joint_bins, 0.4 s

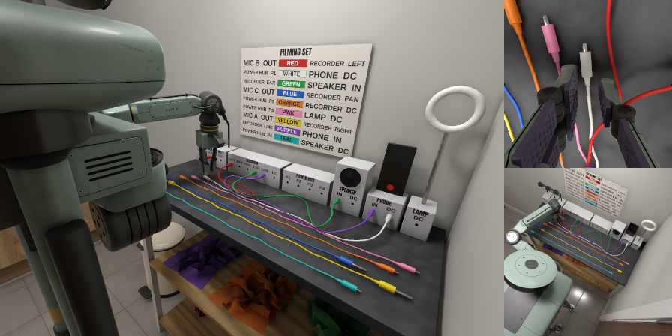R joints -86 106 80 107 -103 -96 -103, 632 249 903, 2 9 -100, 98 -19 0, 20. Torso joints 584. Base. Camera 59 -414 1252, 73 58 -37, 63 -78 3

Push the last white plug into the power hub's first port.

127 127 129 128 129 128 128 43 128 128 128 128
